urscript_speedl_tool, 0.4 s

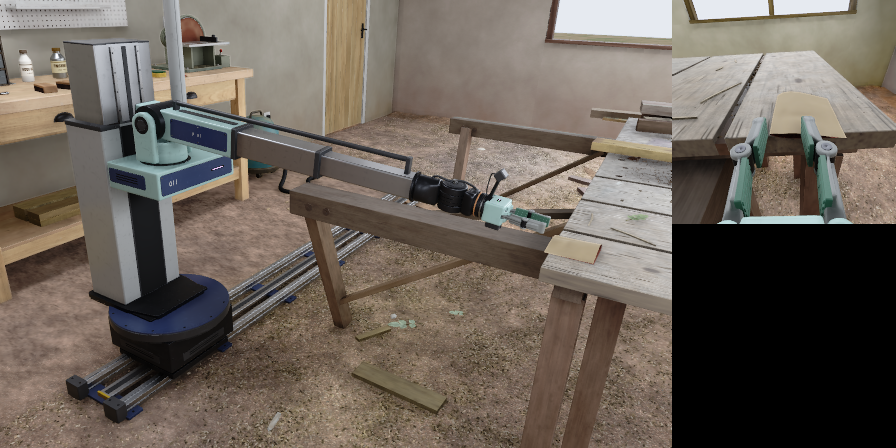R 506 483 1196, 84 9 -53, -53 1 -85, 36. Base. Camera 1301, 1 38 92, 100 -3 0

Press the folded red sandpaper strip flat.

speedl(in_tool([0.002, 0.000, 0.000, 0.00, 0.00, 0.00]), a=5)
rq_move(161)
set_base([0.000, 0.000, 0.000])
